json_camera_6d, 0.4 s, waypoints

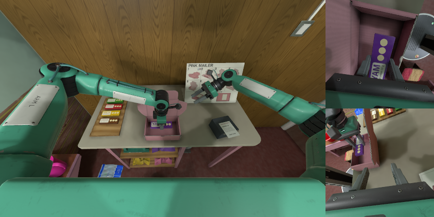R 196 -61 666, -77 50 40, -3 -66 75, 56. L -6 95 655, 0 64 76, 2 76 -64, 43. Base. Head 0 50. Camera 1508, 0 -64 -77
{"right": {"position": [0.196, -0.061, 0.666], "rotation": [-0.638, -0.567, -0.521, -0.031, -0.657, 0.753], "gripper": 0.056}, "left": {"position": [-0.006, 0.095, 0.655], "rotation": [1.000, -0.017, 0.008, 0.018, 0.765, -0.644], "gripper": 0.043}, "base": [0.000, 0.000, 0.000], "head": [0.001, 0.871]}

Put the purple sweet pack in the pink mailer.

{"right": {"position": [0.195, -0.061, 0.667], "rotation": [-0.644, -0.564, -0.517, -0.030, -0.656, 0.754], "gripper": 0.056}, "left": {"position": [-0.001, 0.136, 0.705], "rotation": [1.000, -0.019, 0.005, 0.017, 0.766, -0.643], "gripper": 0.041}, "base": [0.000, 0.000, 0.000], "head": [0.001, 0.871]}
